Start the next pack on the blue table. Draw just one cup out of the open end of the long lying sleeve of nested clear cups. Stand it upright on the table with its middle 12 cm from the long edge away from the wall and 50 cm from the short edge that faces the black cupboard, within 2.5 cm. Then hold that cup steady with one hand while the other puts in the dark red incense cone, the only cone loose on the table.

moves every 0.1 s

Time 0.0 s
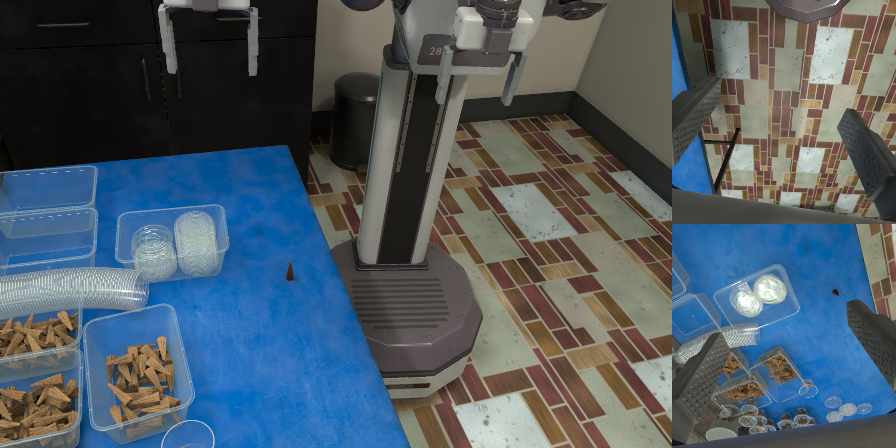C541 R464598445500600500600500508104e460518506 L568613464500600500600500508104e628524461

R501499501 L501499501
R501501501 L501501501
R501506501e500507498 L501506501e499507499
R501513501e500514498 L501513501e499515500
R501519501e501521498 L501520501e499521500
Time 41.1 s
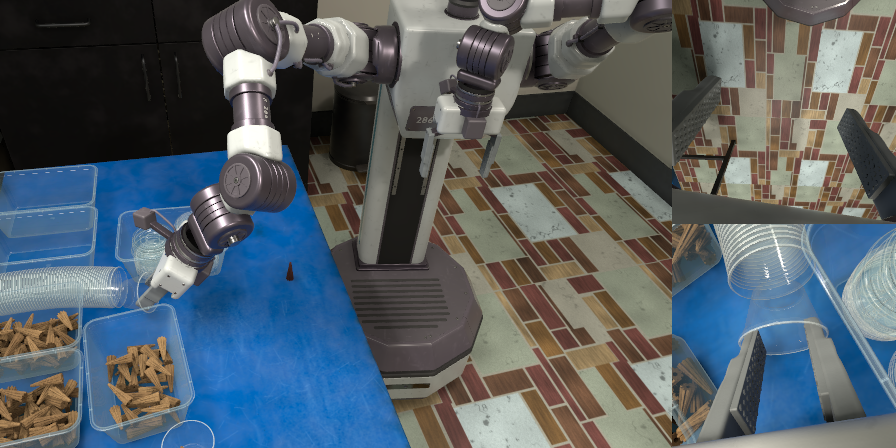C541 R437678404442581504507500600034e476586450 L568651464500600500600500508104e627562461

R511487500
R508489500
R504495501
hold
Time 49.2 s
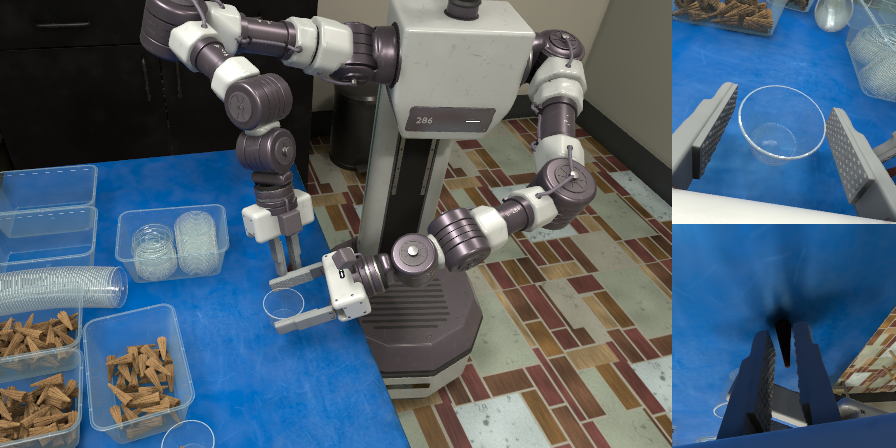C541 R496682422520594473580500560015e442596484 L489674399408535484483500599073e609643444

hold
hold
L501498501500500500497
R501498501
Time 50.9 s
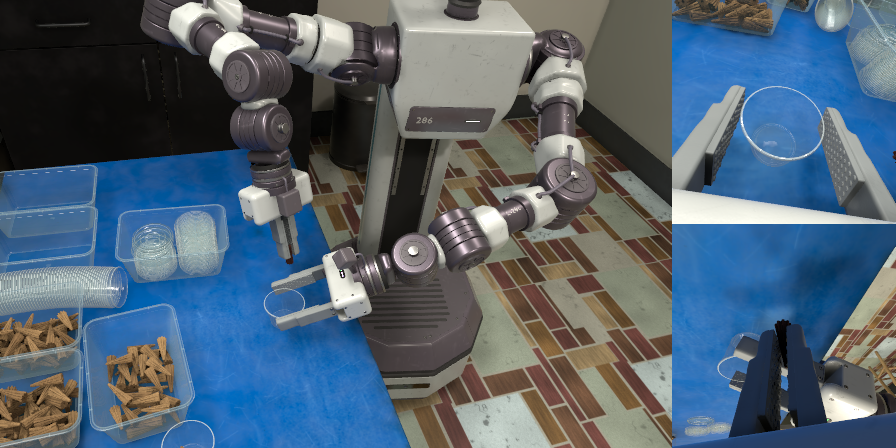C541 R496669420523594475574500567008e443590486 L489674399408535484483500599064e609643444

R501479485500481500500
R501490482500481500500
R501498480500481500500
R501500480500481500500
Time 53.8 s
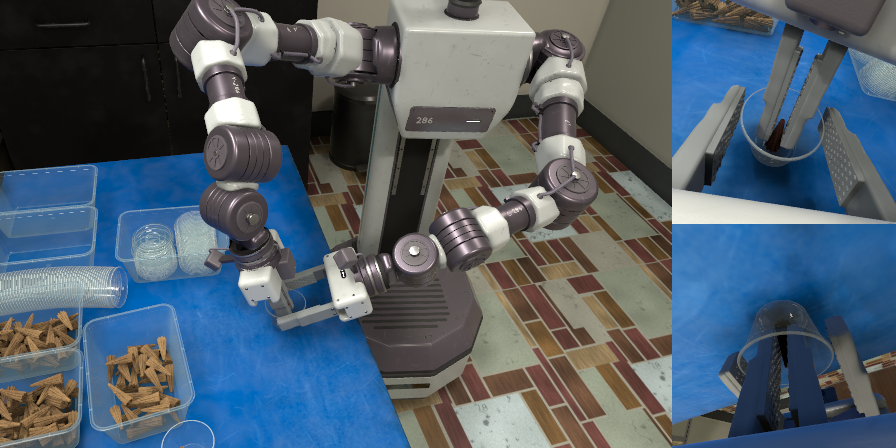C541 R496682399535594499502500600011e462589460 L489674399408535484483500599064e609643444

hold
hold
R500498501
R500494501
R501488501
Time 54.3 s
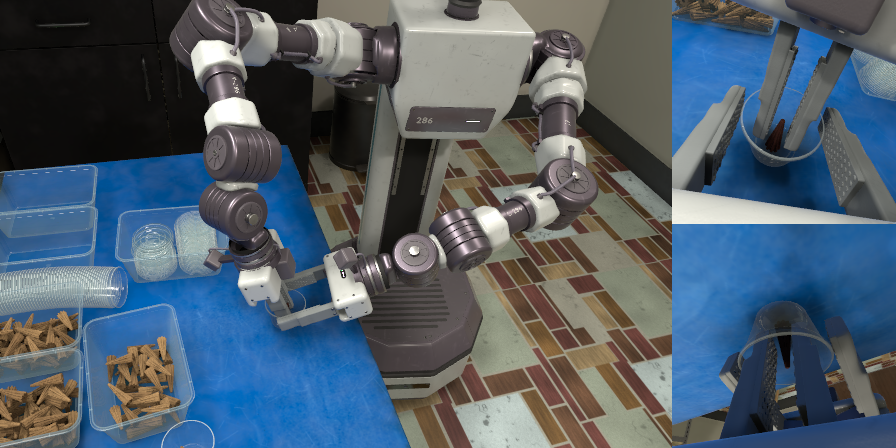C541 R496681399534594499502500600015e462589460 L489674399408535484483500599064e610643444

R501482501
R501478501
R501477501
R501479501
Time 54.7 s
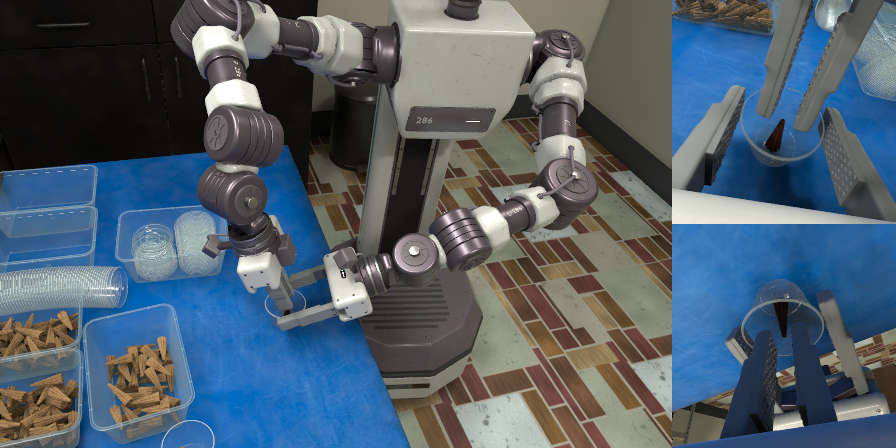C541 R496674399535594499502500600015e463585462 L489674399408535484483500599064e610643444

R501487501
hold
R501499502
hold
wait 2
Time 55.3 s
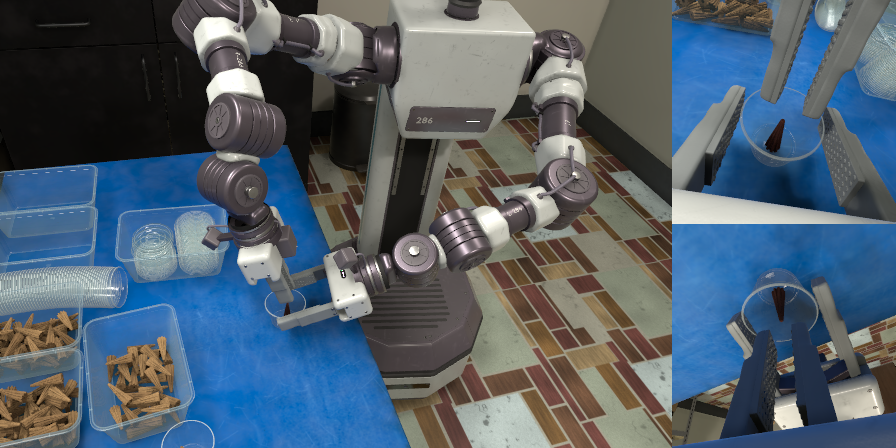C541 R496670400534594499502500600015e463583462 L489674399408535484483500599064e609643444

R499495501 L501500501500500501540
R498490501
R496485500
R495483501500500501540 L502497502
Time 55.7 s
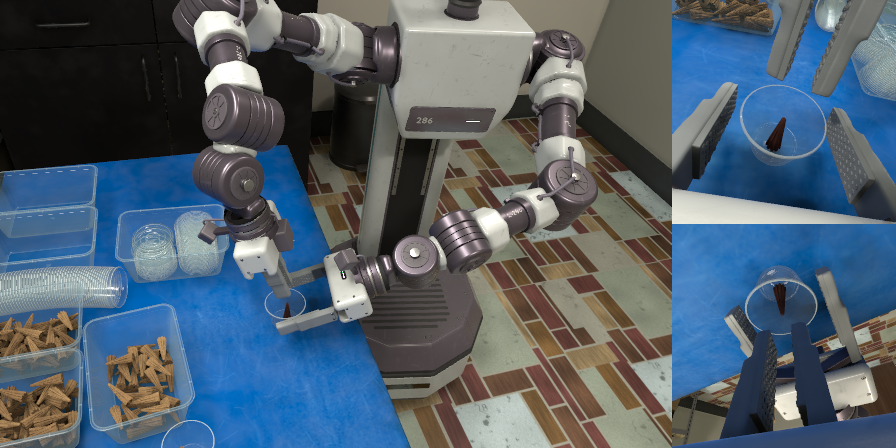C541 R495667399534594499502500600015e464581463 L489675399407534484483500599080e610643444

R492481502500500500540 L509495503
R489480502500500500540 L518492503
R486480503500500500540 L526490504
R484478503500499501540 L530486505
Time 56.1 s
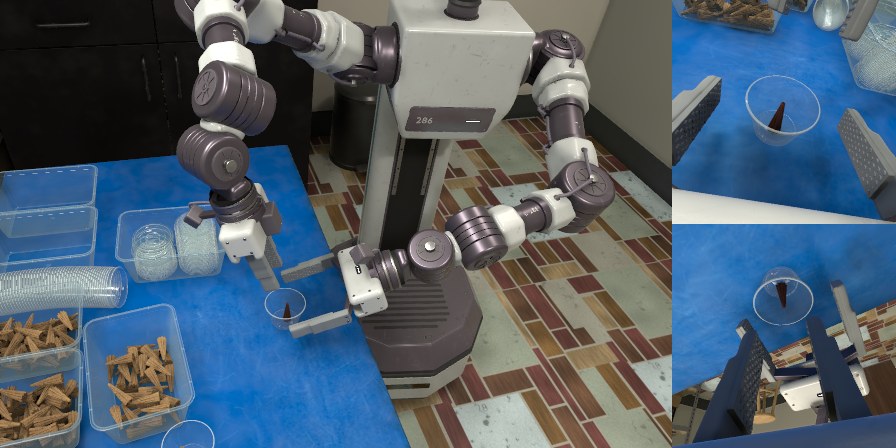C541 R490659400534594499502500600042e465577465 L496672400407534484483500598104e617643443

R483479504500500501540 L532481506
R484480504500500500540 L532477506
R486483504500500500540 L531474505
R489485503500500500540 L529473505
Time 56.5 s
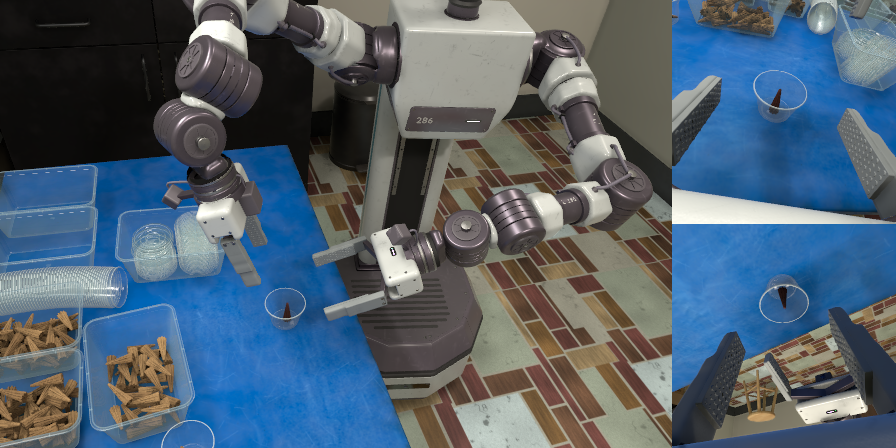C541 R484652401534594499502500600078e466573467 L509663402407534484482500598104e631640442

R492489502 L524478504
R494492502 L518484503
R497495502 L510491503
hold
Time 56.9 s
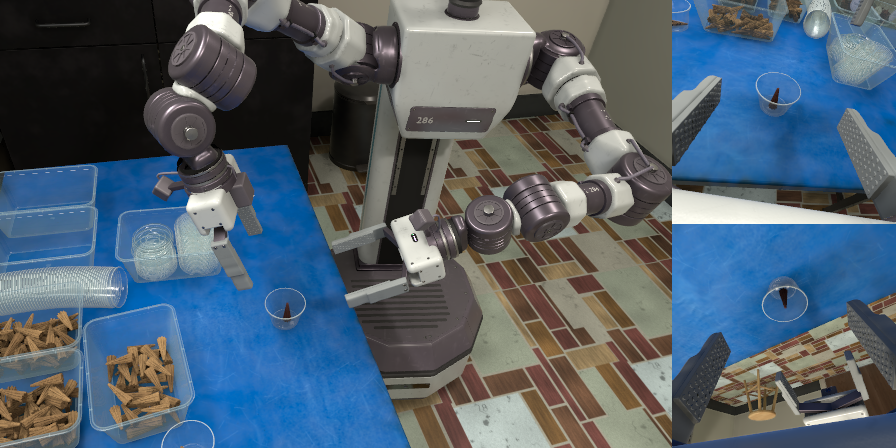C541 R481649401534594499502500600104e467572467 L515657403407534484483500599104e638636442

R501499501
hold
hold
hold
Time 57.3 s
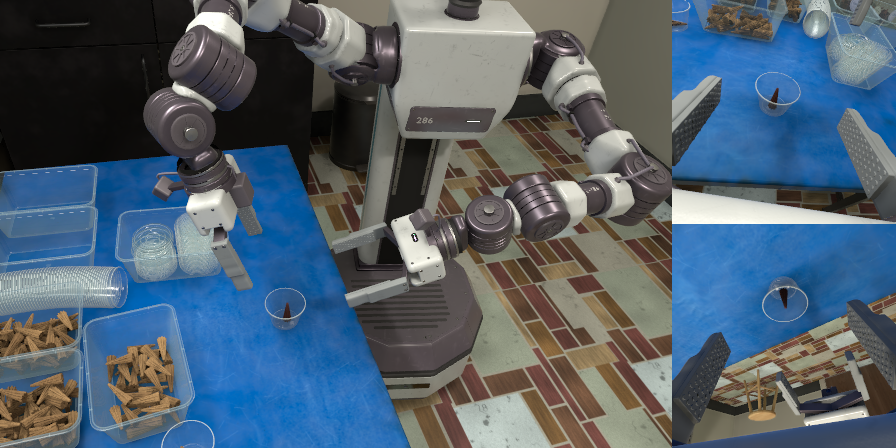C541 R481649401534594499502500600104e467572467 L515657403407534484483500599104e638636442

hold
hold
hold
hold
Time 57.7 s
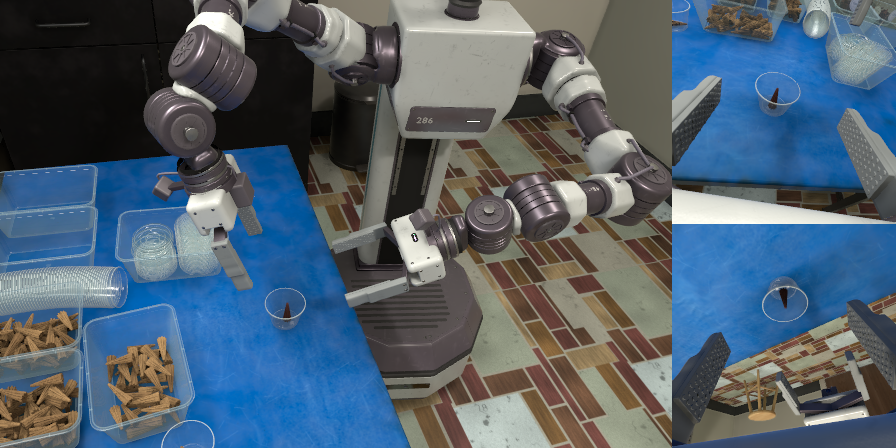C541 R481649401534594499502500600104e467572467 L515657404407534484483500599104e638636442

done
